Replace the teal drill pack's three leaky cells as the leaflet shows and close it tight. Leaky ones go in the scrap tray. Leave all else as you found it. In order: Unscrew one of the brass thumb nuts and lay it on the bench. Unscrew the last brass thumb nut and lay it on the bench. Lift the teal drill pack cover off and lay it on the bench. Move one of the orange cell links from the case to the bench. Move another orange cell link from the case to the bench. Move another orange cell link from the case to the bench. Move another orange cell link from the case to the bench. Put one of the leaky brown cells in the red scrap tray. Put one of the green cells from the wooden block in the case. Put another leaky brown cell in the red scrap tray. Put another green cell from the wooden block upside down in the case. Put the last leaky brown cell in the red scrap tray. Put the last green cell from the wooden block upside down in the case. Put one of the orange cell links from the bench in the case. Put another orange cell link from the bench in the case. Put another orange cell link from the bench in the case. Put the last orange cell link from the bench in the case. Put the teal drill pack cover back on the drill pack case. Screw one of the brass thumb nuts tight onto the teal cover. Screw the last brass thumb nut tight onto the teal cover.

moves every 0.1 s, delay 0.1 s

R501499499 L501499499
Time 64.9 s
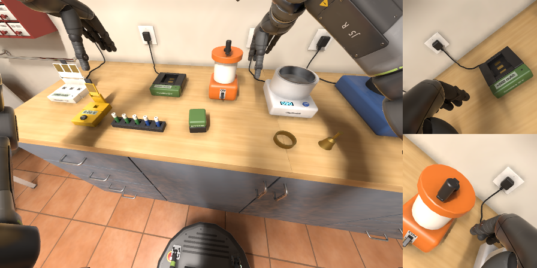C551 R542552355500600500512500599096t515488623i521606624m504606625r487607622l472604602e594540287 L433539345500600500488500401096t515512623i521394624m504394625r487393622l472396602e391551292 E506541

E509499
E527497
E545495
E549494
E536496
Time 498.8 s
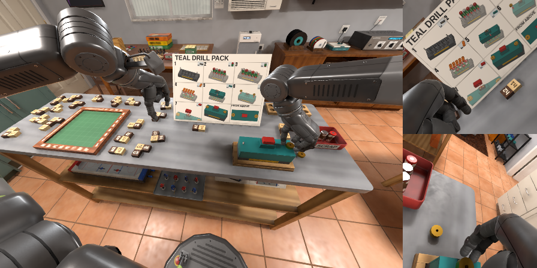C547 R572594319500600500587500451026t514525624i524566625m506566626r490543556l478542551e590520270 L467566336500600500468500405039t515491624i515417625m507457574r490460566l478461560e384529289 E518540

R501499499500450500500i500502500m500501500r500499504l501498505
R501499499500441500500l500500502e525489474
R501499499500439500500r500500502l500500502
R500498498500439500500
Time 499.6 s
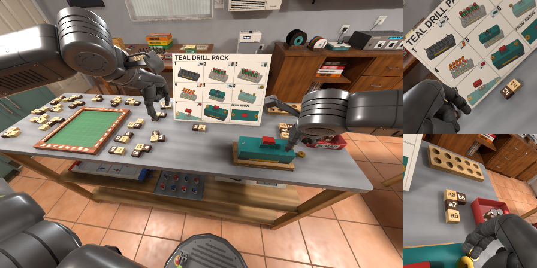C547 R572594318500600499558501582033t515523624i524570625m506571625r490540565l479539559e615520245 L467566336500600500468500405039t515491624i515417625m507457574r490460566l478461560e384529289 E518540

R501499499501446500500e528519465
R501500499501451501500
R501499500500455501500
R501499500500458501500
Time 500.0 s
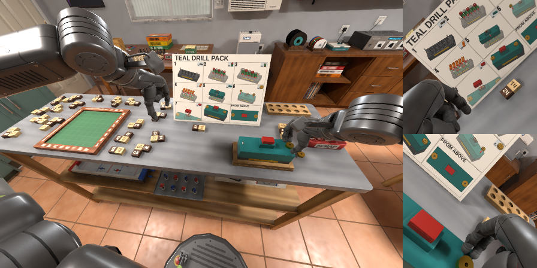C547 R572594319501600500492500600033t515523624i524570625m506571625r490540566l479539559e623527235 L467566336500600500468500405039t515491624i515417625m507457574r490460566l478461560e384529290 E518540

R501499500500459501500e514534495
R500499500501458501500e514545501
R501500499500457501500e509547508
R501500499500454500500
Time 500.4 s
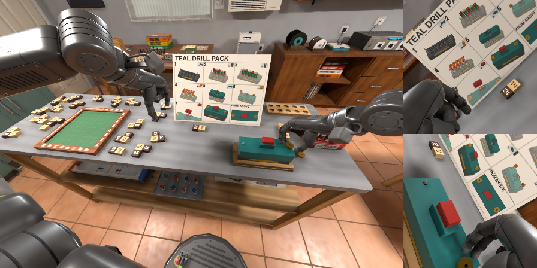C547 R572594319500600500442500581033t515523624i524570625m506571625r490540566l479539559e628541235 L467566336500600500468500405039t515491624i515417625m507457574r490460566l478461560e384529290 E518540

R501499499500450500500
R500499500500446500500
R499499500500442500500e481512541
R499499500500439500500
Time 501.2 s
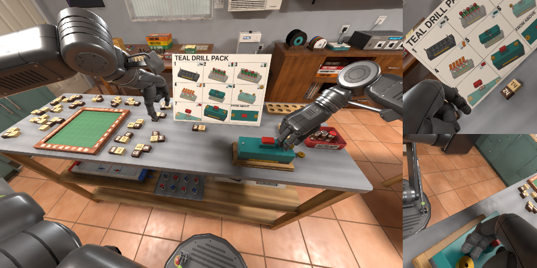C547 R572594319499600501408500462033t515523624i524570625m506571625r490540566l479539559e616550258 L467566336500600500468500405039t515491624i515417625m507457574r490460566l478461560e384529289 E518540

R500499499500454499500e470490528
R501499499500468499500e479487517
R501498499500483498500
R501499499
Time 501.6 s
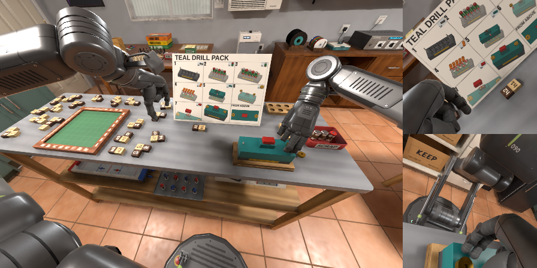C547 R572594318499600500447499415033t515523624i524570625m506571625r490540566l479539559e605547269 L467566336500600500468500405039t515491624i515417625m507457574r490460566l478461560e384529289 E518540

R501499499
hold
hold
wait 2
R501500499
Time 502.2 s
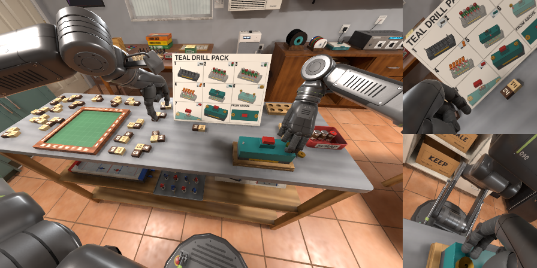C547 R572594318500600500452500412033t515523624i524570625m506571625r490540566l479539559e604546270 L467566336500600500468500405039t515491624i515416625m507457574r490460566l478461560e384529289 E518540

hold
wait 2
R500499498500501500500t500503500i500498500m500498500
R500499498500502500500t500505500i500496500m500495500
Rt500505500i500496500m500495500
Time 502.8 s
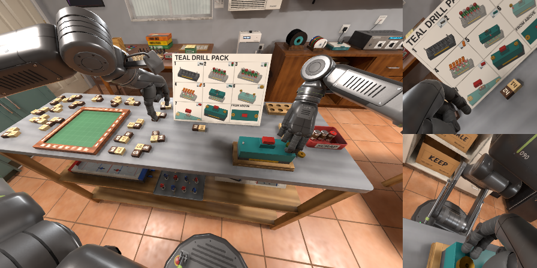C547 R572594318500600500451500413030t515524624i524569625m506569625r490540566l479539559e604546270 L467566336500600500468500405039t515491624i515417625m507457574r490460566l478461560e384529289 E518540

R500499499500502500500t500505500i500496500m500495500
R500499499500502500500t500505500i500496500m500495500
R500499499500504500500t500499500i500496500m500495500
R500499499501509500500t500499500i500495500m500495500
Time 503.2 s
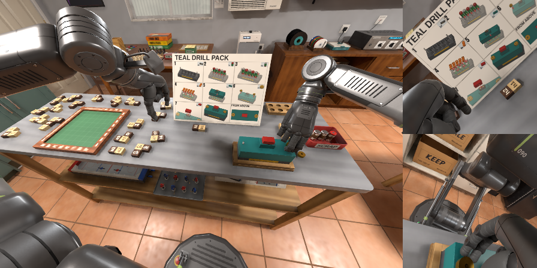C547 R572594318500600500449500414021t515528625i524564625m506564625r490540566l479539559e604546270 L467566336500600500468500405039t515491624i515417625m507457574r490460566l478461560e384529289 E518540

R500499499501517500500i500495500m500500499
R501499499501530500500t500503499i500499500m500498499e518500484
R501500499500542501500t501510498i499499499m500496498r500500499l500500499
R501499499500551501500t501515496i499496498m500492497r500500497l500500497e531499467
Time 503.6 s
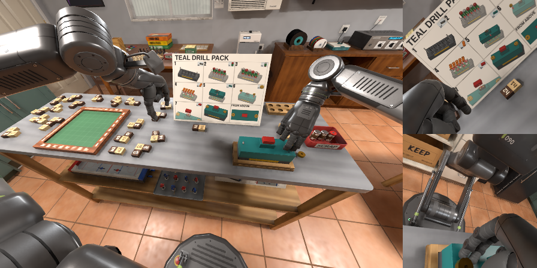C547 R572594319501600500433501426020t515527625i524561626m506563625r490540566l479539559e608547267 L467566336500600500468500405039t515491624i515417625m507457574r490460566l478461560e384529289 E518540

R501499499500553501500t501515496i499495498m499491497
R501498499500553500500t501515496i499494498r500500497e530494459
R501499498501553500500t502516495i499493498m499489496r500500497l501501498
R501499499501554500500l501501498
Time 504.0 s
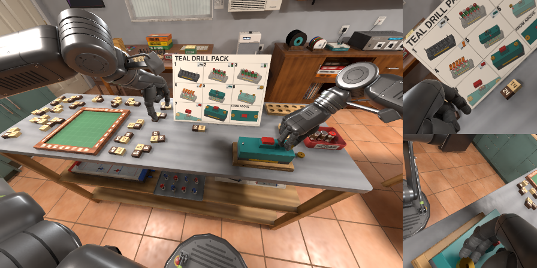C547 R572594319501600499400500491016t515530624i524561625m506562626r490540562l479539557e621545250 L467566336500600500468500405039t515491624i515417625m507457574r490460566l478461560e384529289 E518540

R501499499501553500500r500500497l501501498e520489459
R501499499501552500500l500500498
R500499498501550500500r500501497l500500498e508479470
R500499498501547501500e503473476
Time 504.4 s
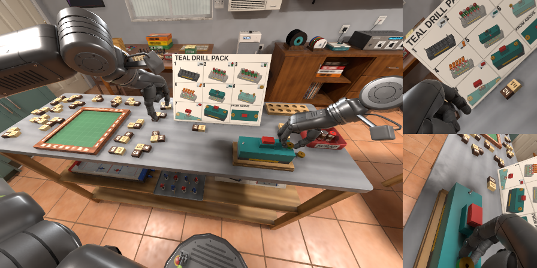C547 R572594319501600500413501549016t515531624i524561625m506562626r490540560l479540554e626542239 L467566336500600500468500405039t515491624i515416625m507457574r490460566l478461560e384529289 E518540

R500499498500544501500r500501498l500501498
R500499499500542500500
R500499499500541499500e495484500
R500499499500541499500r500501499l500501499e497497506
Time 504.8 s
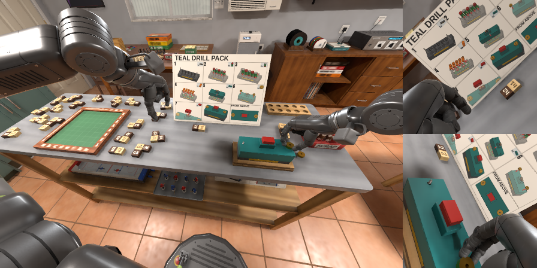C547 R572594319499600500455500589016t515531624i524561625m506562626r490541557l478541552e626533233 L467566336500600500468500405039t515491624i515417625m507457574r490460566l478461560e384529290 E518540

R500499499500544499500e496505515
R501499499500548499500
R500499499500552499500i498493497r499501499
R500499499500553499500
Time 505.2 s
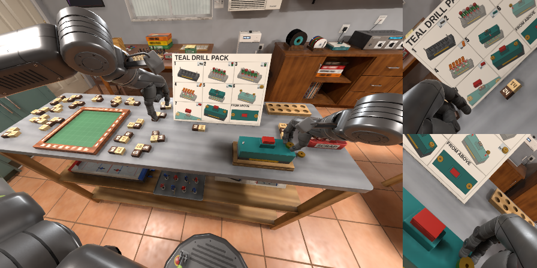C547 R572594319499600500517500598016t515531624i524561625m506562626r490542556l478542551e622531240 L467566336500600500468500405039t515491624i515417625m507457574r490460566l478461560e384529289 E518540

R500499499500553499500e469483541
R500499499500554499500
R500498499500554499500e463486540
R500499499500553500500e463489536
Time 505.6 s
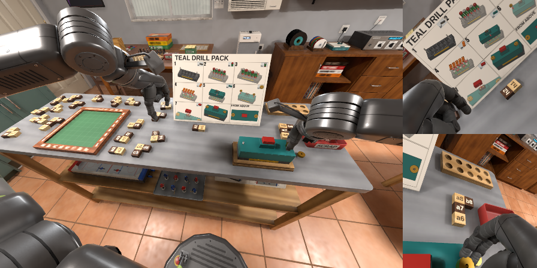C547 R572594319500600500570500571016t515530624i524561625m506561626r490543556l478542551e614527252 L467566336500600500468500405039t515491624i515417625m507457574r490460566l478461560e384529289 E518540

R500498498500552500500
R500498498499553500500e467497529
R500499498499553500500e466494525
R500499499500553500500e466493522
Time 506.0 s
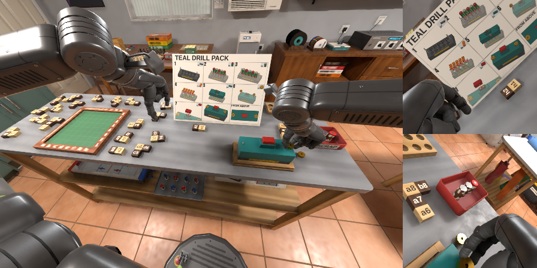C547 R572595319500600500600500502016t516530624i524561625m506561626r489543556l478542551e599523266 L467566336500600500468500405039t515491624i515417625m507457574r490460566l478461560e384529289 E518540

R500498499500546500500e471491515
R500498499500537500500e477493511
R500498499500522500500
R500498499500510500500t500515496
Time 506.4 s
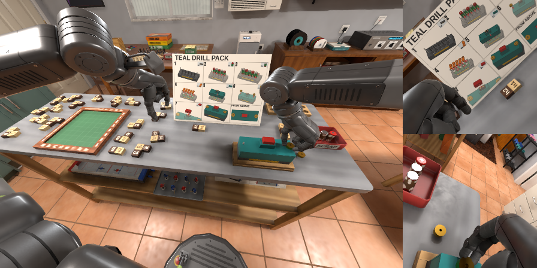C547 R572595318500600500588500452016t516530624i524561625m506561626r489543556l478542551e591521270 L467566336500600500468500405039t515491624i515417625m507457574r490460566l478461560e384529289 E518540

hold
hold
hold
R500499498501499500500t500510497i499495498m500494497
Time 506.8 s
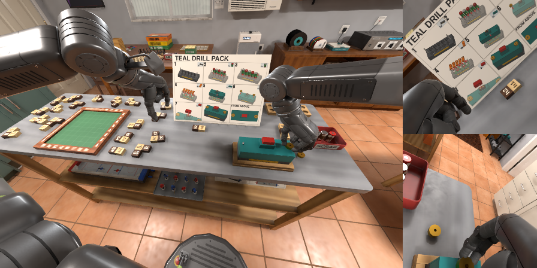C547 R572595319500600499583500444016t515530624i524561625m506561626r489543556l478542551e590521271 L467566336500600500468500405039t515491624i515416625m507457574r490460566l478461560e384529289 E518540

Rt500502500i500499500m500498500
R500498499500498500500t500499500i500501500m500501500
R500499499500498500500t500499500i500501500m500501500
R500499499500497500500t500498500i500502500m500502500
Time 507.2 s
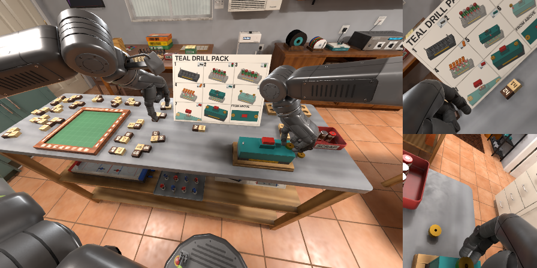C547 R572595319500600500584500446019t515529625i524562625m506563626r490543556l478542551e590521271 L467566336500600500468500405039t515491624i515417625m507457574r490460566l478461560e384529289 E518540

R501499498500496500500t500498500i500502500m500502500
R501499499500490500500t500494500i500507500m500508499r500499502l500499501
R501499499500480500500t500496500m500507499r501497503l501498505
R501499499500464500500t500497500m500504499r500498506l500499503e510491488
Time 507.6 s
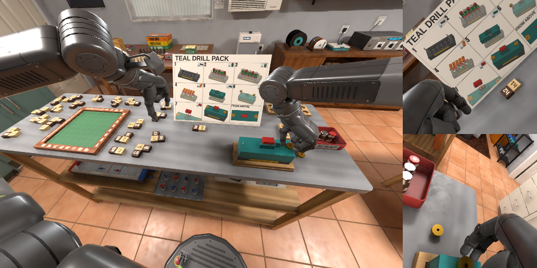C547 R572595319500600500588500453028t515525625i524567625m506569626r490542557l478542551e591521271 L467566336500600500468500405039t515491624i515417625m507457574r490460566l478461560e384529289 E518540

R501499498500450500500r500499504l501498505
R501499498500441500500r500500503l501499504e526488473
R501499498500438501500r500500502
R501499499500438501500r500500502l500500502e536497464
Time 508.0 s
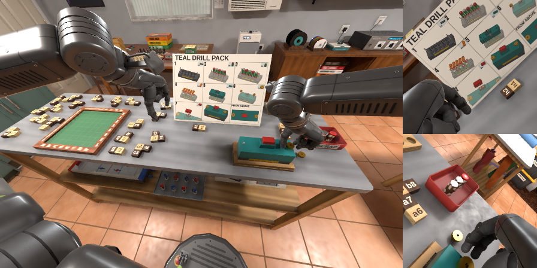C547 R572594319500600500597500526032t515523625i524570625m506571625r490540562l479539558e600516261 L467566336500600500468500405039t515491624i515417625m507457574r490460566l478461560e384529289 E518540

R501500499500438500500r500500502l500500502
R500499499501439500500m501500500r500500502
R500498498501439501500r500500502e542518455
R501498498501443501500
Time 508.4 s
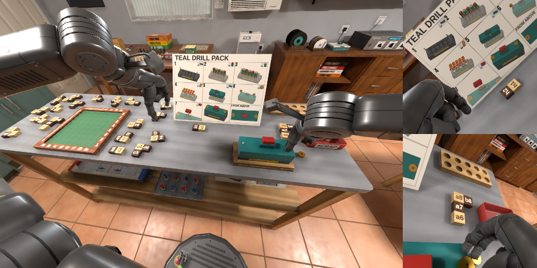C547 R572594319500600499549501587032t515523625i524570625m506571625r490540565l479539560e615520246 L467566336500600500468500405039t515491624i515417625m507457574r490460566l478461560e384529289 E518540

R502498499501446501500e528519464
R501500499500451500500
R501499500500455501500
R501499500500458501500e514525489
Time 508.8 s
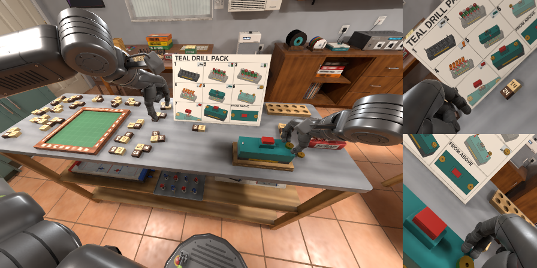C547 R572594319501600500492501600032t515523625i524570625m507571625r490540566l479539560e622525236 L467566336500600500468500405039t515491624i515417625m507457574r490460566l478461560e384529290 E518540

R501499501501459501500e514534495
R501500500501458501500e513544502
R501500499500457500500e508543508
R501500499500454500500
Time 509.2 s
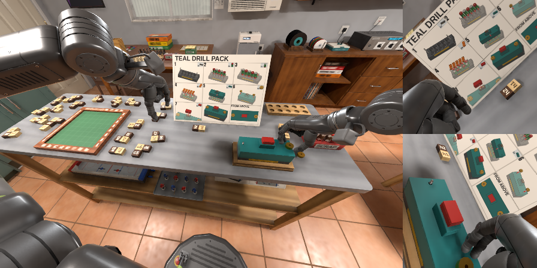C547 R572594319500600500436500577032t515523625i524570625m507571625r490540566l479539560e628541235 L467566336500600500468500405039t515491624i515417625m507457574r490460566l478461560e384529290 E518540

R500499499500451500500
R500499500500446500500
R500499499500442500500e481512541
R499499499500439500500
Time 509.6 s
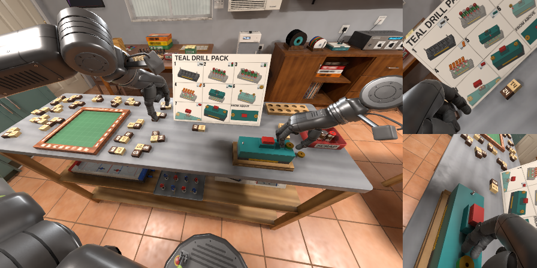C547 R572594319500600500402500520032t515523625i524570625m507571625r490540566l479539560e624548246 L467566336500600500468500405039t515491624i515417625m507457574r490460566l478461560e384529290 E518540

R499499499500438500500
R499500499500437500500e464502549
R500499499500438499500
R500499499500443499500
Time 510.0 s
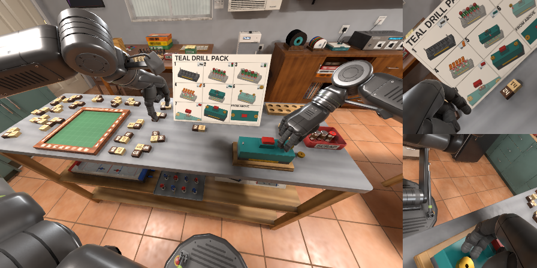C547 R572594318499600500412499452032t515523625i524570625m507571625r490540566l479539560e616550259 L467566336500600500468500405039t515491624i515417625m507457574r490460566l478461560e384529289 E518540

R500499499500453499500e469491528
R501499499500468499500e478486518
R502498499500484498500
R501499499
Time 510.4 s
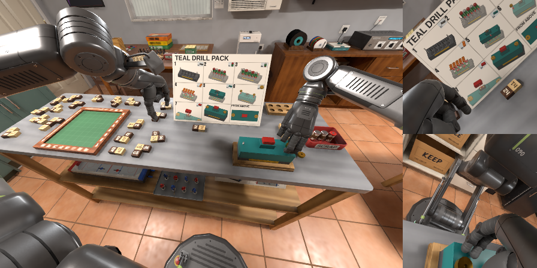C547 R572594318499600500451499413032t515523625i524570625m507571625r490540566l479539560e604546270 L467566336500600500468500405039t515491624i515417625m507457574r490460566l478461560e384529289 E518540

hold
hold
Rt500503500i499499500m500498500
R501499499500501500500t500505500i499496500m500496500
R501499499500502500500t500505500m500496500
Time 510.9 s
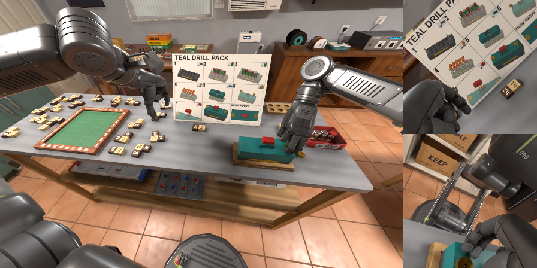C547 R572594318500600500452500412032t515524625i524570625m507570625r490540566l479539560e604546270 L467566336500600500468500405039t515491624i515417625m507457574r490460566l478461560e384529289 E518540

R501499499500503500500t500505500i500496500m500496500
Rt500505500i500496500m500496500
R501499498501503500500t500502500m500496500
R501499498501508500500t500499499i500496500m500496500
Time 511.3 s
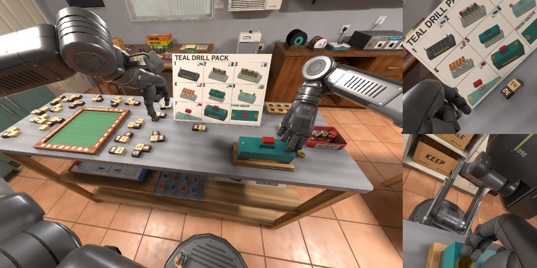C547 R572594319500600500449500414021t515529625i523565625m507565625r490540566l479539560e604546270 L467566336500600500468500405039t515491624i515417625m507457574r490460566l478461560e384529289 E518540

R501499498500517500500i500496500m499500500
R501500499500531500500t500502500i500501500e517500485
R501500499500543500500t501509499i500499500m500497499l500500499
R501499499501551500500t501514497i499496498m500494498r500500497l501500497
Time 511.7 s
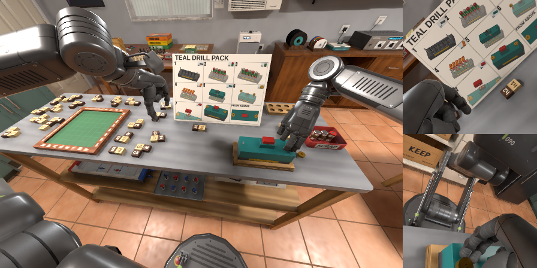C547 R572594319501600500428500431020t515529624i524564625m506564625r490540566l479539560e610546264 L467566336500600500468500405039t515491624i515417625m507457574r490460566l478461560e384529289 E518540

R500499499500553501500t502514496i499493498m500493498e532499462
R500499499501553501500t503515495i499492497m500493497r500500497
R500498499501553501500t503516495m500492497r500500497l501500498
R500498498501552500500l500500498e524492458
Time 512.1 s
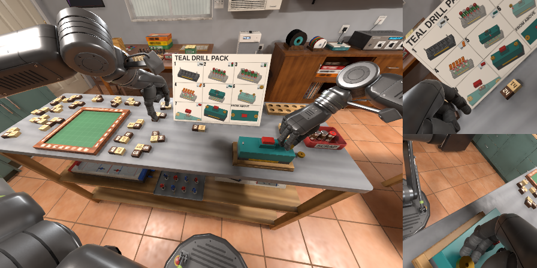C547 R572595319501600500400501492017t514531624i524563625m507562625r490540563l479539557e621546250 L467566336500600500468500405039t515491624i515417625m507457574r490460566l478461560e384529289 E518540

R500498499500553501500i498492498r500500497l500500498
R500499499500552500500t503516495r500500497l500500498e514482464
R500498499501551500500
R500498499501547500500t503514496i499492498m499494498r500501498l500501498e502472478
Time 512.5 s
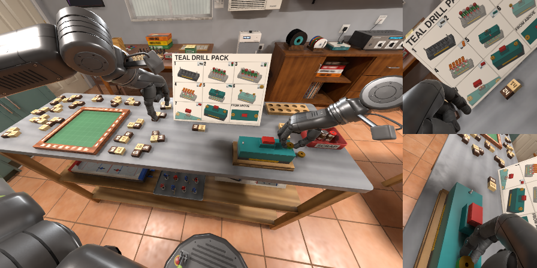C547 R572595319500600499413501549016t514531624i524563625m507562625r490540560l479539554e626542239 L467566336500600500468500405039t515491624i515416625m507457574r490460566l478461560e384529289 E518540

R499499499501544501500t503516495i499491497m499493497r500501498l500501498
R500498499500542501500
R499499499500541500500t503514496i498492498r500501499l500501499e495483499
R500499499500541500500t503516495i498492497l500501499e497496505
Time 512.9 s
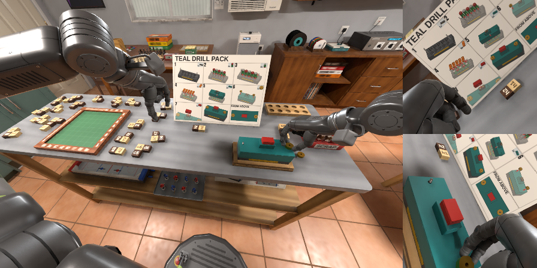C547 R572595319500600500454500589016t515531624i524563625m506562625r490540557l478540552e626533233 L467566336500600500468500405039t515491624i515417625m507457574r490460566l478461560e384529290 E518540

R500499499500544500500r499502499e495504515
R500499500500549500500
R500498500500552500500
R500498500500553499500
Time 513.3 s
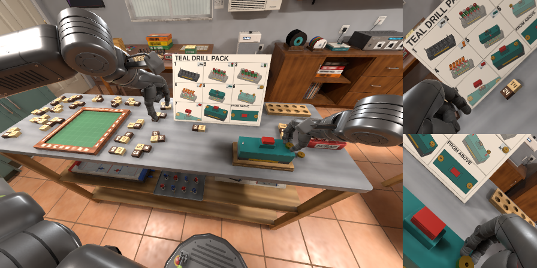C547 R572595319500600499509501600016t515531624i523563625m506562625r490542556l478541551e624532238 L467566336500600500468500405039t515491624i515417625m507457574r490460566l478461560e384529290 E518540

R500499500500553499500e470483540
R500499500500554499500
R501498500500554500500e464487539
R500498499500554500500e464490536
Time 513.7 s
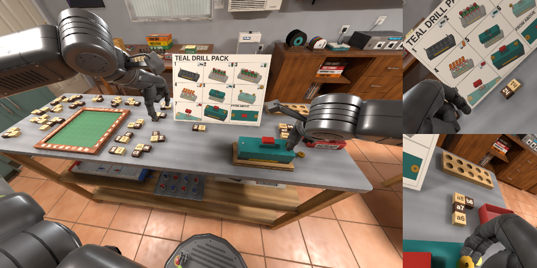C547 R572595319500600500569500572016t515531624i523563625m506562625r490542556l478541551e614526252 L467566336500600500468500405039t515491624i515417625m507457574r490460566l478461560e384529290 E518540

R501499499500553500500e464493533
R501499499499553500500
R501499498499553500500e466496526
R501499498499554500500e466492521
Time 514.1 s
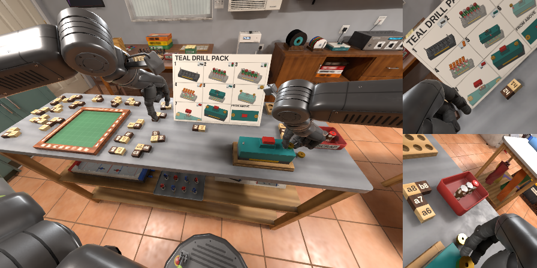C547 R572595319500600501599500512016t515531624i523563625m506562625r490542556l478541551e602524264 L467566336500600500468500405039t515491624i515417625m507457574r490460566l478461560e384529289 E518540

R501498498499547500500e468487515
R501498498500537500500e477493511
R501498498500522500500
R501499498500511500500t502513496i499493498m500495498r500501500
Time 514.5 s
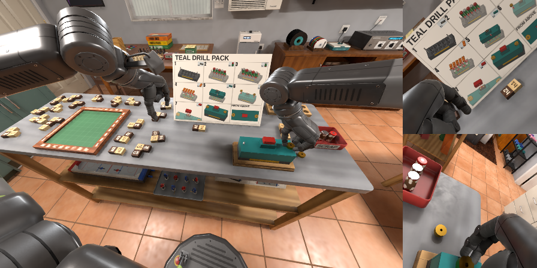C547 R572595318500600500588500453016t515531624i523563625m506562625r490542556l478541551e591521270 L467566336500600500468500405039t515491624i515417625m507457574r490460566l478461560e384529289 E518540

Rt502512496m500496498
Rt502514496m500495498
Rt502517495i499492498m500494498
Rt501511497i499495499m500496499
R501498499500498500500t500502500i500499500m500499500
